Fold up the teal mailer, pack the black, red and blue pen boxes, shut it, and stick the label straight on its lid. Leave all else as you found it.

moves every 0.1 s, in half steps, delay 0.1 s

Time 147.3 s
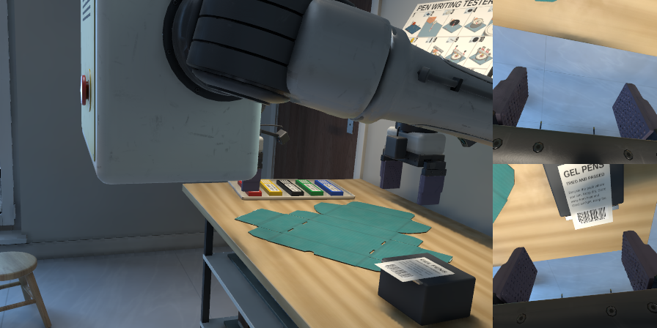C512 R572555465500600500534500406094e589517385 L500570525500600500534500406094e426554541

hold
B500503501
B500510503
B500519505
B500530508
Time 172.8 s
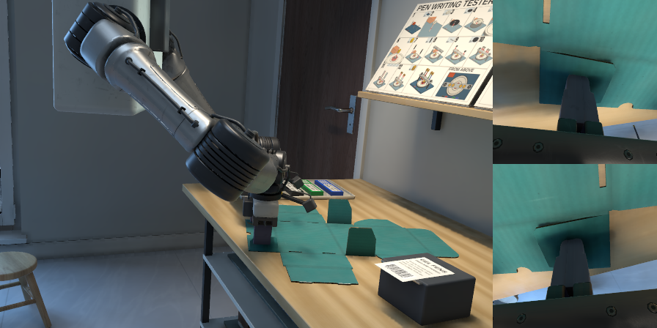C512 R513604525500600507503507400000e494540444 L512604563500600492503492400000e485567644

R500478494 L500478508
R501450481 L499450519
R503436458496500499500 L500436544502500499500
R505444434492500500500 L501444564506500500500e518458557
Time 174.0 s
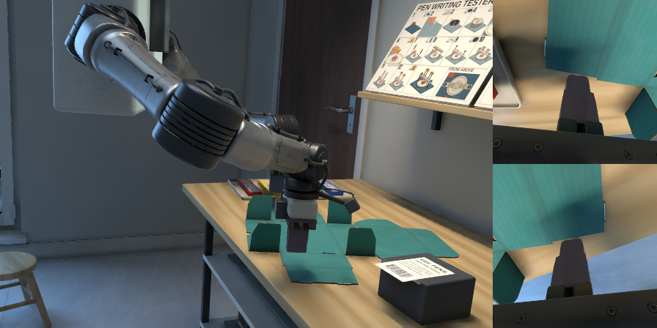C512 R531593487500600501503501400000e483524425 L527593602499600500503500400000e484549671

R558536438 L554536566
R543552461 L541554543
R522542483 L522542519
hold
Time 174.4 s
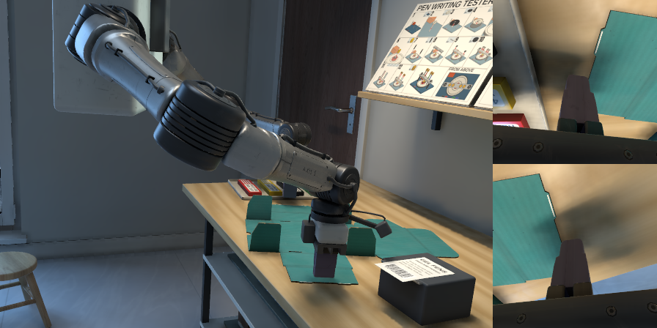C512 R542601475499600501503501400000e484524425 L537601615499600500504500400000e482547675

L499502498
R501500502
hold
hold
hold
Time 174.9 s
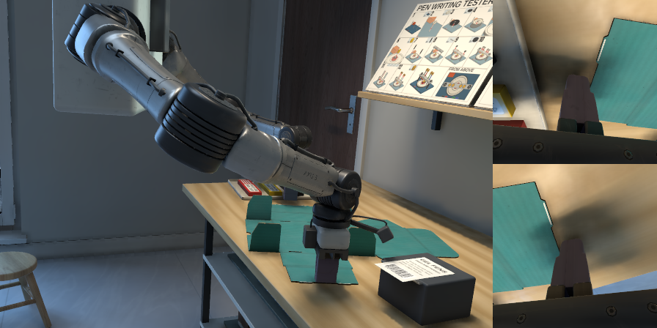C512 R542602475500600500503500400000e484525426 L537602615500600500504500400000e482547675

R499500502
hold
hold
hold
R506516500 L503514497
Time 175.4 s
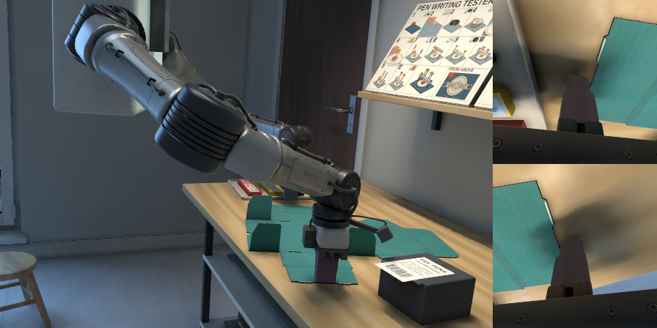C512 R542602475500600500503500400000e484525426 L537602615500600500504500400000e482547675

R509528502 L506528492
R505522511498498501500 L504524484
R500506516 L503508481
R500500516 L501500481
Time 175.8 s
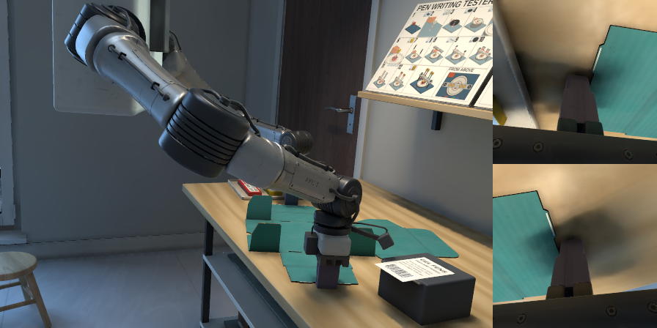C512 R543606477500600500504500400000e485527428 L538606613500600500504500400000e483549673

R500498508 L501496487
R500488508502500499500 L501488489
R501476510 L501476489
R501464518 L500464485
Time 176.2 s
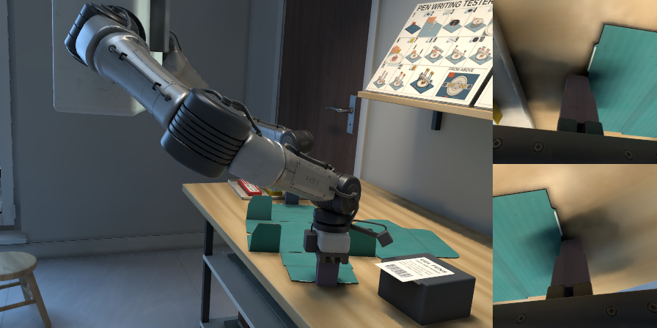C512 R543604477500600499503499400000e486528428 L538604612500600501504501400000e484549672

R500456523 L500456479
R498456532e510480499 L500456471
R500464529 L500464471
R501492504 L499492498
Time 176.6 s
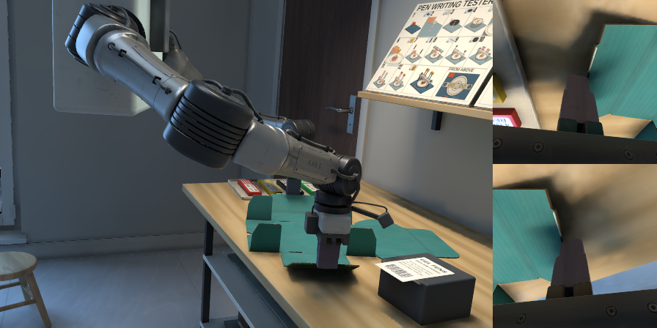C512 R543596480500600499503499400000e486524427 L538596609500600501504501400000e486547671

R499524473 L497524528
R497552468 L495550535
R497560482 L497558518
R501544502 L501544498
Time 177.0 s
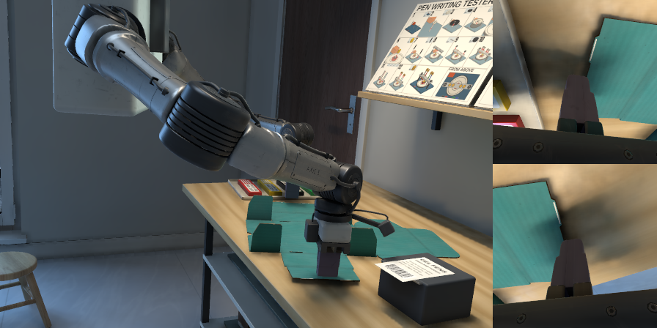C512 R543601477500600500504500400000e485525427 L538601613500600500504500400000e484548673

R502518514 L504518484
R500484516 L501484483
R501456518 L501456481
R501424533 L502426468
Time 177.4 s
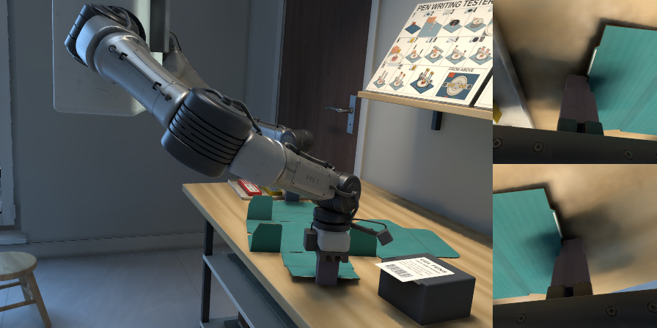C512 R543603478500600499504499400000e486527428 L538603611500600500504500400000e484550671

R499408548e516464500 L502408454
R499404563e525464508 L504402439
R498412573e532472518 L502412427
R496426588506500500500e537484527 L502426412494500500500
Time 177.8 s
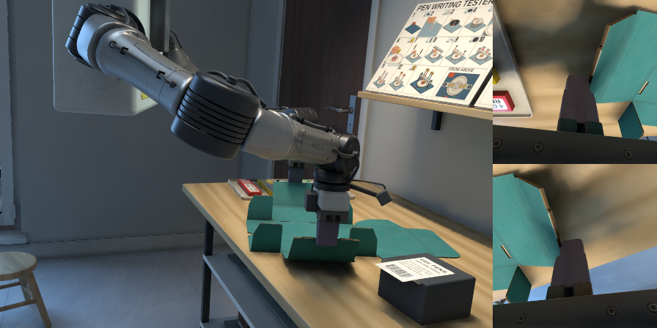C512 R543586488500600500504500400000e489521428 L539585602500600500504500400000e489546669

R496438599513500501500 L502440402489500499500
R497458607515500502500 L503458393485500500500
R495478609515500502500 L502476389485500500500
R494500612517500501500 L504500389483500499500
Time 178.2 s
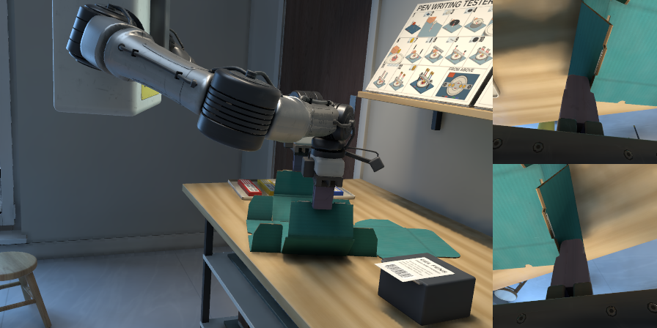C512 R542574508499600507504507400000e497519435 L539574582500600493504493400000e499547656

R496516611519500501500 L503516391481500499500
R496530597518500499500e525532551 L500530404482500501500
R496534576516500500500e516530541 L499534423485500500500
R496520537508500500500e507514519 L500522463
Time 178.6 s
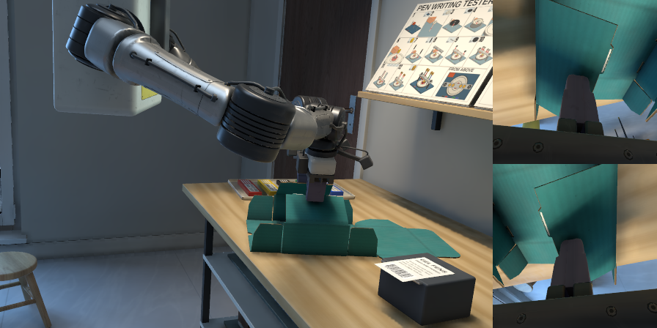C512 R541578529499598520504520402000e503525446 L540578561500598481504481402000e503552641

R498498494498500501500 L499500504500500500500
R502476448489500499500 L498476552508500500500
R503466414484500500500 L498464588516500500500
R503470393481500499500 L497470607519500501500e494462576
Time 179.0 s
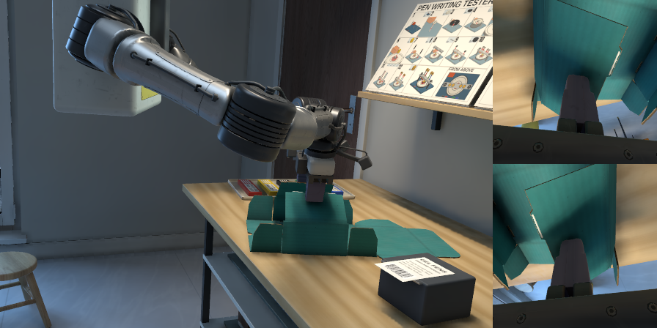C512 R541576525500598517504517402000e504525447 L540576564501598482504482402000e503552640

R504484387481500499500 L497484615519500501500e494446589
R505496382481500499500 L496496619519500501500e482448592
R500500390484500500500 L498498611517500501500e476462579
R479482433490500501500 L503482549511500501500e500468531
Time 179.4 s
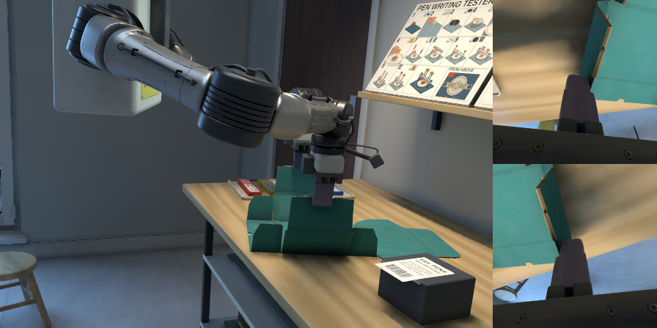C512 R542573502500600504504504400000e497518435 L539573588501600496504496400000e501543658

R451464482494500500500 L512466482507500502500e535462484
R426468517496500499500 L522478431e550476442
R410490527 L527508411e545500423
R400514536 L523530404
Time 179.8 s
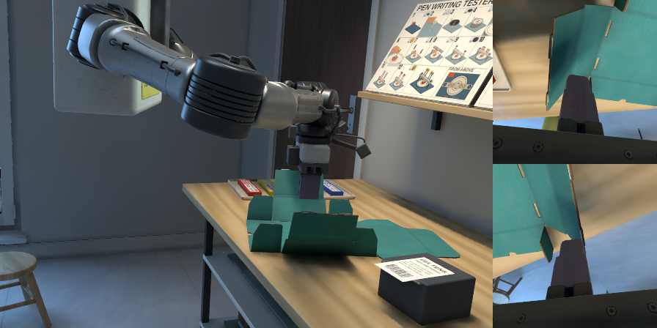C512 R531568499501600500504500400000e491515428 L542569583500600500504500400000e505537657

R404526543 L519536405
R412534549 L522538407
R417536552 L523542411
R421538551 L516558425
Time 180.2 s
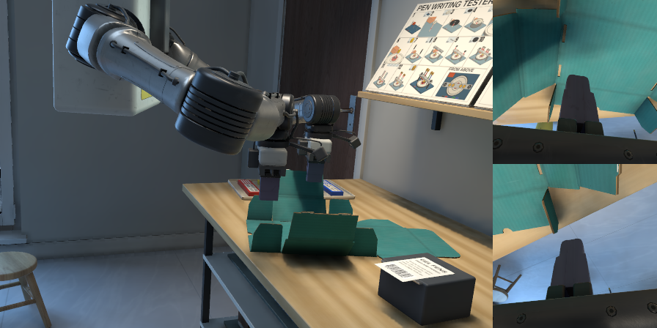C512 R512573508500600500503500400000e490519429 L547577564499600500504500400000e511540639

R431532544e514534529 L511576443
R456520529 L506586461
L505578474499500498500
L503550487
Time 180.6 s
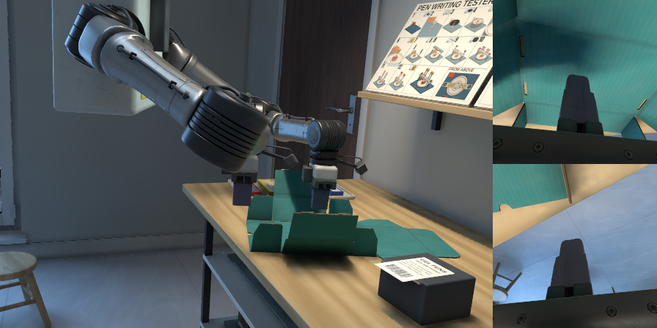C512 R500579515500600500503500400000e492526434 L549592553499600500504500400000e511545626

L501518496
L501502502
hold
R500502500 L500506500
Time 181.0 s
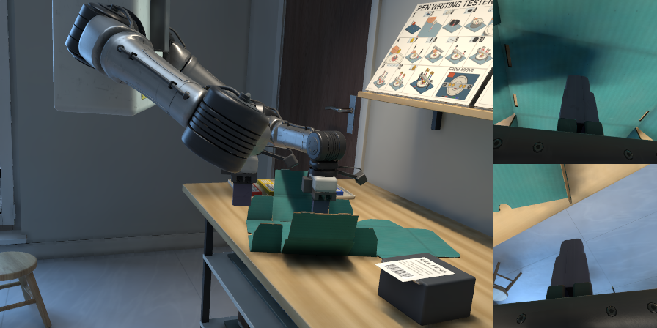C512 R501579515500600500504500400000e492526434 L549596552500600500504500400000e510548623

R502514499 L502530499
R506526498 L504554501
R506532498 L503550503
R506532498 L502530501
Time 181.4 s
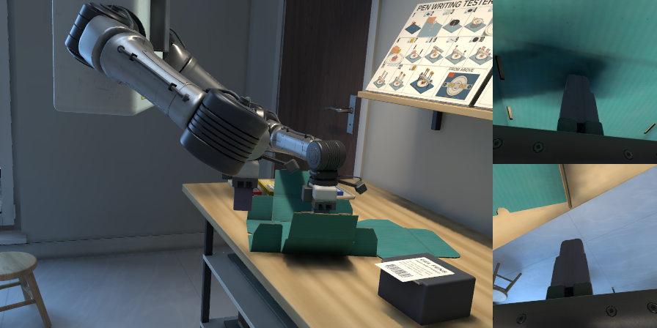C512 R501582515500600500504500400000e492528434 L550603552500600500504500400000e509550622

R506530500 L502518499
R508530500 L500520500
R518526499
R531520500
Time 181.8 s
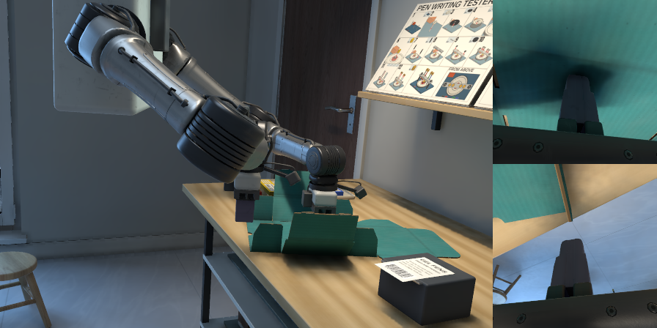C512 R503589515500600500504500400000e491530435 L550605552500600500504500400000e508551622

R538500502
R537484504
R543478505
R550484507 L498522501
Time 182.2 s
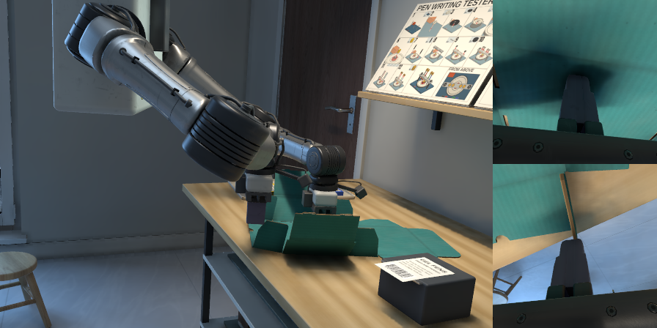C512 R510588516499600500504500400000e493530436 L550605552500600500504500400000e508551622

R554490508501500502500e523486516
R556496507500500506500e526486520 Le500502500
R559506504499500513500
R555514503500500515500
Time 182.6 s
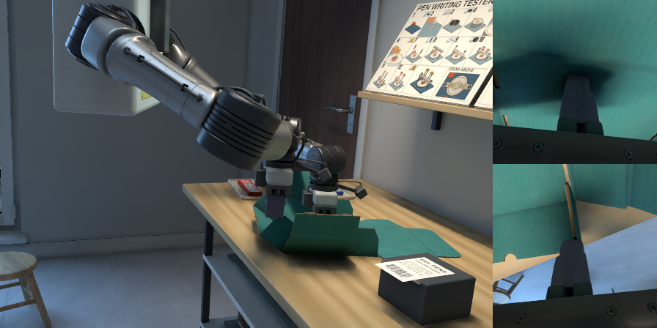C512 R520585517497600500504500400000e497527439 L550605552500600500504500400000e508550622

R550522501500500516500
R546526500500500516500
R539526499499500513500
R529524498500500508500
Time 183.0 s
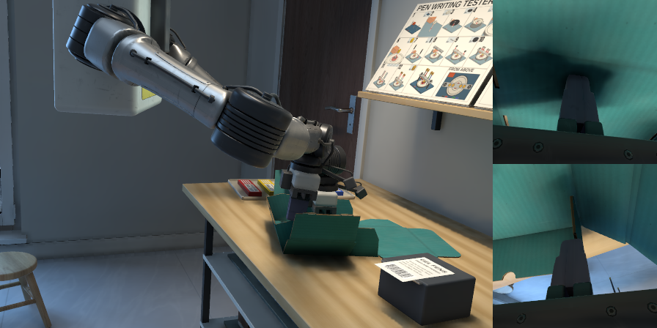C512 R532587518487599500504500400000e502527445 L550605552500600500504500400000e509550622

R512518499
R495510497
R463494496500500494500
R445478495501500487500
